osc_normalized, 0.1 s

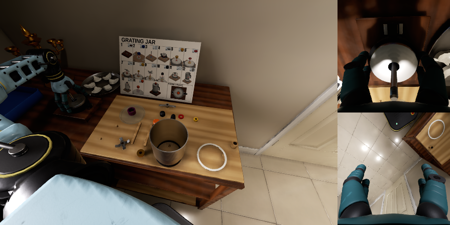R 365 -297 380, 0 0 -100, 48 88 0, 112, tips 19 -66 131, 19 66 131, -19 66 131, -19 -66 131. L 268 701 62, 0 -1 -100, 94 33 0, 104, tips 19 60 133, 19 -60 133, -19 -62 133, -19 62 132. Base. Head 33 49. Camera 118 44 527, 55 36 -75, 54 -84 0

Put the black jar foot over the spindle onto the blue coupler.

[0.000, 0.000, 0.000, 0.000, 0.000, 0.000, -1.00, 0.000, 0.000, 0.000, 0.000, 0.000, 0.000, 0.000, 0.000, 0.000, 0.000, 0.000, 0.000, 0.000, 0.000, 0.055, 0.000, 0.000, 0.000, -0.82, 0.000, 0.000, 0.000, 0.000, 0.000, 0.000, 0.000, 0.000, 0.000, 0.000, 0.000, 0.000, 0.000, 0.000, 0.000, 0.000, 0.000]
